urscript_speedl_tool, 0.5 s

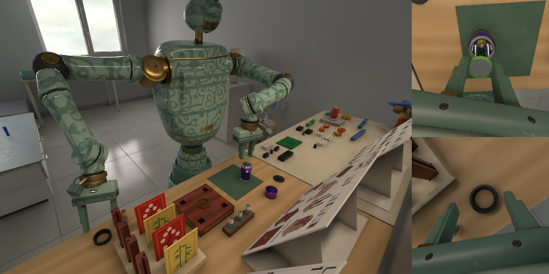R -301 483 394, 12 91 -39, -96 2 -26, 67. L 165 417 678, 0 100 0, -91 0 -41, 33. Base. Camera 533, 0 45 89, 100 -1 0

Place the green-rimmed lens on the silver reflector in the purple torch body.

speedl(in_tool([0.000, 0.000, 0.000, 0.00, 0.00, 0.00]), a=5) # right
rq_move(101) # right
speedl(in_tool([0.000, 0.002, 0.006, 0.00, 0.00, 0.00]), a=5) # left
rq_move(255) # left
set_base([0.000, 0.000, 0.000])
